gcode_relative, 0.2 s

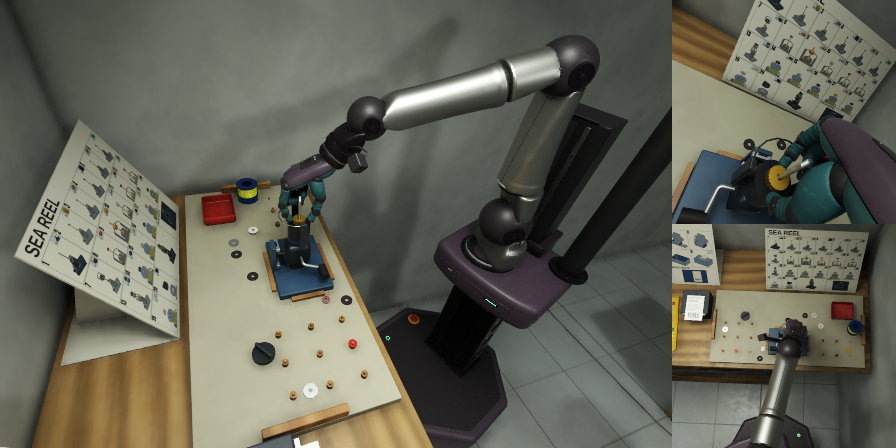R 490 -230 1028, 4 5 -100, 84 -54 1, 16, tips 14 26 124, 15 69 125, 6 43 71, -10 40 63, -21 38 56. Base. Camera 809 232 1484, -52 -57 -64, -79 61 9

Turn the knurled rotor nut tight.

G91 G1 X1.0 Y-0.7 Z0.1 A0.1 B0.4 C15.3 S15.4
M100 (middle) 0.3 -0.2 -0.1
M100 (little) -0.4 0.9 0.8
